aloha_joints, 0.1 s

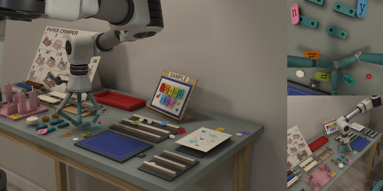R joints 80 -3 -109 68 -91 70 -99, 442 181 -7, -4 0 -100, 99 -13 -4, 11, tips 0 -11 166, 11 6 167, -11 6 166. Torso joints 453. Base. Camera -344 -829 510, 71 64 -29, 67 -74 0
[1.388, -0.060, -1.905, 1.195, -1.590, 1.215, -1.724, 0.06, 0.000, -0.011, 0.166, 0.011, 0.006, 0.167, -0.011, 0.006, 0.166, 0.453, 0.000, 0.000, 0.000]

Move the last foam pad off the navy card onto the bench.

[1.382, -0.061, -1.908, 1.189, -1.595, 1.208, -1.726, 0.00, 0.000, -0.005, 0.162, 0.002, 0.001, 0.162, -0.002, 0.001, 0.162, 0.453, 0.000, 0.000, 0.000]
